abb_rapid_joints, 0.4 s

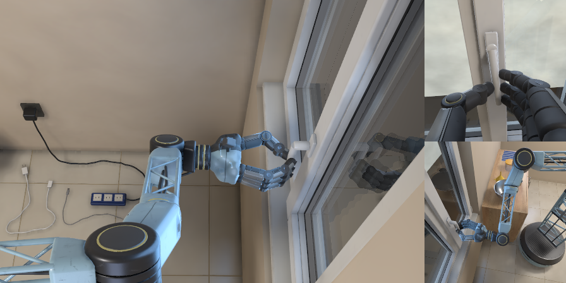R joints 44 89 49 90 3 -91 48, 908 -306 1092, 69 -72 0, -72 -68 -12, 10, tips 0 -14 173, 30 14 178, 0 19 178, -30 24 179. Torso joints 775. Camera 350 -566 2271, 35 31 -88, 71 -71 4
MoveAbsJ [43.7,89.0,48.9,89.9,2.8,-91.1,47.9], vmax, fine, tool0;
g_MoveTo 9.6;
Set_thumb [0.0,-13.8,173.1];
Set_index [30.3,14.5,177.6];
Set_middle [0.0,19.1,178.5];
Set_ring [-30.3,24.0,179.3];
Set_torso [774.5];

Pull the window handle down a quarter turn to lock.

MoveAbsJ [43.6,90.6,50.9,87.8,0.3,-90.0,52.9], vmax, fine, tool0;
g_MoveTo 0.0;
Set_thumb [0.0,3.3,165.0];
Set_index [30.3,2.5,172.6];
Set_middle [0.0,2.6,172.5];
Set_ring [-30.3,2.9,172.8];
Set_torso [772.1];
